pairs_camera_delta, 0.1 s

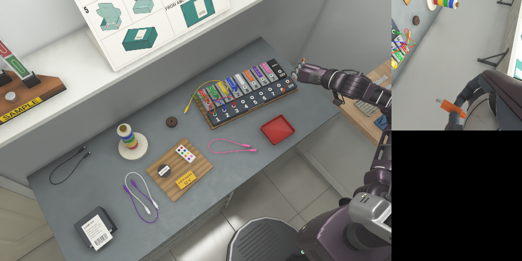R 364 -214 995, -2 -57 82, -100 5 0, 0, tips 15 29 90, 16 47 92, 5 37 53, -8 36 47, -18 35 43. Base. Camera 1261, -2 -42 -91

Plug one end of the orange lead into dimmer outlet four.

position x=-73 y=+20 z=-11 rotation rx=+2.9 ry=+0.8 rz=+1.8 thumb thumb_x=+3 thumb_y=+24 thumb_z=-17 index index_x=+5 index_y=-23 index_z=-19 middle middle_x=+0 middle_y=+0 middle_z=+0 ring ring_x=+0 ring_y=+0 ring_z=+1 little little_x=+0 little_y=+0 little_z=+0 | base forward=+0 left=+0 turn_left=+0.0
